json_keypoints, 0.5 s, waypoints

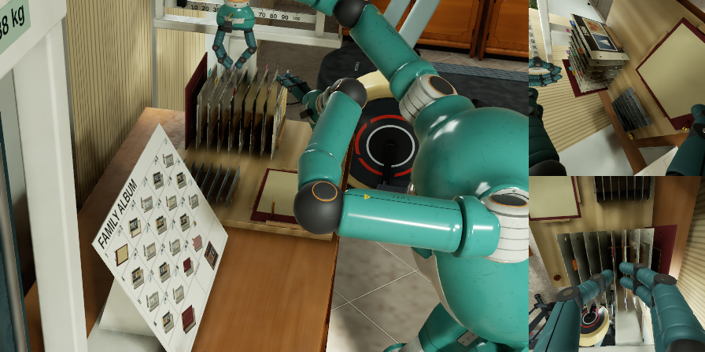R 489 -493 244, 1 1 -100, 96 -29 1, 7, tips 0 -13 146, 12 12 146, -12 12 146. L 374 -246 209, 29 -71 -64, -26 59 -77, 126, tips 0 102 125, 12 -102 129, -12 -102 129. Base. Camera 691 1389 1104, -13 -84 -53, -99 12 5
{"right": {"points": [487.4, -494.2, 364.3, 475.7, -489.5, 244.2, 501.7, -497.5, 244.5], "thumb": [0.0, -12.7, 145.7], "index": [11.5, 11.7, 146.4], "middle": [-11.5, 11.7, 146.4]}, "left": {"points": [338.9, -161.1, 285.4, 355.3, -203.5, 152.5, 393.0, -289.1, 264.8], "thumb": [0.0, 102.3, 125.4], "index": [11.5, -102.3, 128.6], "middle": [-11.5, -102.3, 128.6]}, "base": [0.0, 0.0, 0.000]}

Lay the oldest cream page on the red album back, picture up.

{"right": {"points": [487.3, -494.2, 351.3, 475.4, -489.5, 231.2, 501.8, -497.6, 231.4], "thumb": [0.0, -13.3, 145.5], "index": [11.5, 12.0, 146.8], "middle": [-11.5, 12.0, 146.8]}, "left": {"points": [339.3, -161.1, 269.0, 355.6, -203.2, 136.0, 393.3, -289.1, 248.0], "thumb": [0.0, 92.3, 134.5], "index": [11.5, -91.3, 135.6], "middle": [-11.5, -91.3, 135.6]}}
